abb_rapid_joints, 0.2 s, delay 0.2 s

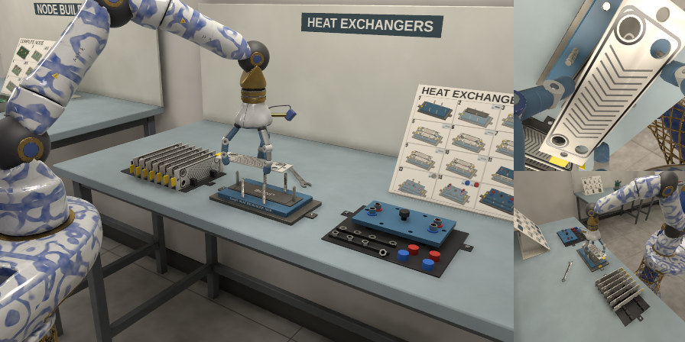R joints 28 36 -30 87 20 62 134, 402 -380 107, 0 1 -100, -96 28 0, 96, tips 0 -34 147, 57 36 147, -57 36 146. Torso joints 505. Base. Camera -675 -660 496, 91 23 -35, 24 -97 -1
MoveAbsJ [28.1,35.9,-29.6,87.0,19.7,62.5,133.8], vmax, fine, tool0;
g_MoveTo 96.5;
Set_thumb [0.0,-33.9,147.0];
Set_index [56.9,36.2,146.6];
Set_middle [-56.9,36.2,145.9];
Set_torso [504.5];
Set_base [0.0,0.0,0.0];

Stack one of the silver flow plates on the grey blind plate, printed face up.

MoveAbsJ [31.2,39.8,-30.5,85.4,22.0,60.6,135.6], vmax, fine, tool0;
g_MoveTo 81.8;
Set_thumb [0.0,-27.1,145.3];
Set_index [56.1,32.5,147.2];
Set_middle [-56.5,32.9,146.1];
